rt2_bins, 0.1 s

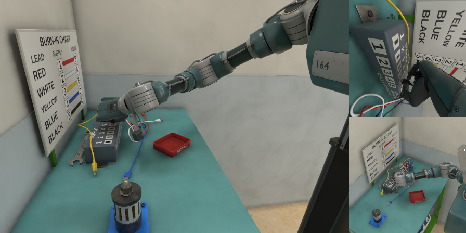R 614 -315 899, 3 -81 -58, 100 3 1, 4, tips 21 33 107, 19 59 108, 6 45 63, -10 42 56, -22 42 51. Base. Camera 515 368 1194, -17 -91 -39, -98 17 4

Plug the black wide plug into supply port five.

0 128 127 129 128 128 128 255 129 125 129 127 132 131 128 128 128 128 128 128 128 128 128 128 128 128
